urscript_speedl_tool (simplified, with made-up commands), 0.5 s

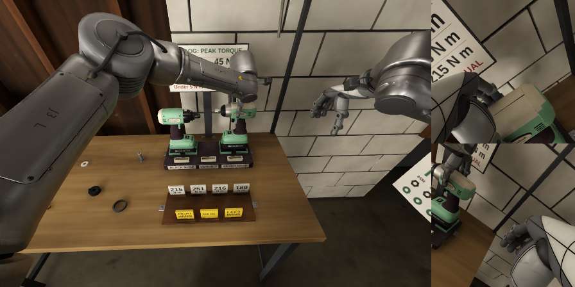R 336 293 438, -1 100 0, -3 0 100, 82, tips 11 2 134, 25 100 136, 7 100 136, -11 100 131. L 94 364 639, 0 100 0, 4 0 -100, 55, tips 13 -14 134, 25 -85 136, 7 -86 136, -11 -86 131. Base. Camera 1536, 0 66 75, 100 0 0

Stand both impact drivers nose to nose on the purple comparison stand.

right: speedl(in_tool([0.007, 0.001, 0.002, 0.00, 0.00, 0.00]), a=5)
right: rq_move(55)
right: set_thumb([0.000, 0.000, 0.000])
right: set_index([0.000, 0.000, 0.000])
right: set_middle([0.000, 0.000, 0.000])
right: set_ring([0.000, 0.000, 0.000])
left: speedl(in_tool([-0.010, -0.001, 0.001, 0.00, 0.00, 0.00]), a=5)
left: rq_move(157)
left: set_thumb([0.000, 0.000, 0.000])
left: set_index([0.000, 0.000, 0.000])
left: set_middle([0.000, 0.000, 0.000])
left: set_ring([0.000, 0.000, 0.000])
set_base([0.000, 0.000, 0.000])
